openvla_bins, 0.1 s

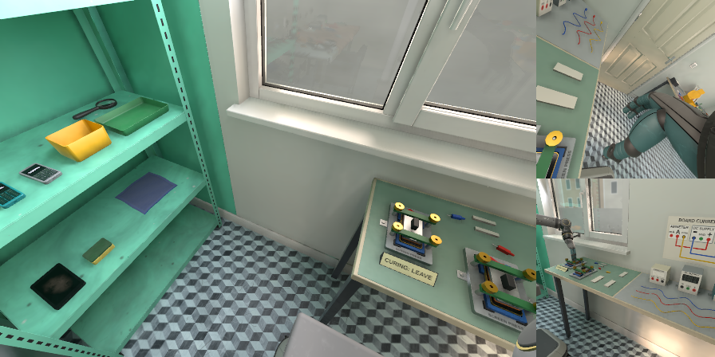R 574 247 347, 0 70 71, 52 61 -60, 61, tips 13 2 105, 18 77 105, 4 76 106. Base. Head 26 45. Camera 593, 0 -70 -71

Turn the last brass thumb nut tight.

done
